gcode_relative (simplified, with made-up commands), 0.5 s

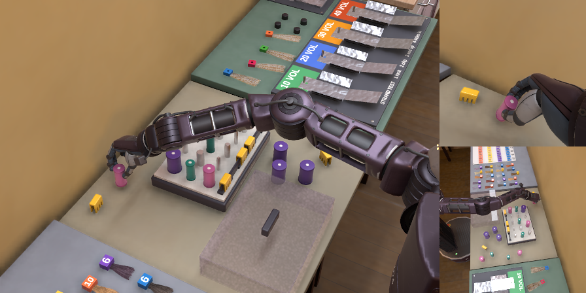R 733 -276 58, 27 16 -95, 87 -46 17, 22, tips 13 21 104, 20 56 106, 5 56 105, -8 33 53, -18 33 47. Base. Camera 319 590 1049, 14 -70 -70, -98 -19 -1

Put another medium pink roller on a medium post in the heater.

G91 G1 X-65.0 Y-52.2 Z56.6 A0.0 B0.0 C0.0 S7.1
M100 (index) -0.1 -1.5 -0.7
M100 (middle) 0.0 -1.0 -0.5
M100 (ring) 0.1 -0.1 -2.4
M100 (little) -0.2 1.1 -2.1
